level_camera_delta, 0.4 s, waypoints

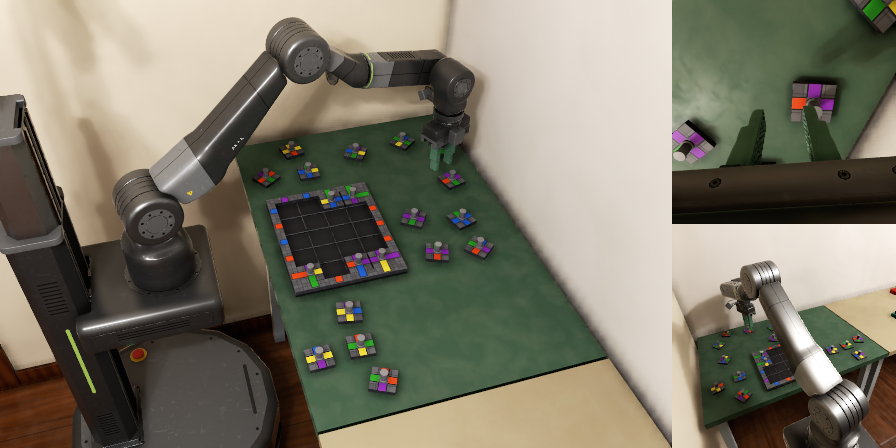R 254 1006 1283, -1 100 0, 79 1 61, 34. Base. Camera 1079, 0 69 73, 100 0 0

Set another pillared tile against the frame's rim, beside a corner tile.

R534516511500500500500 B500500500
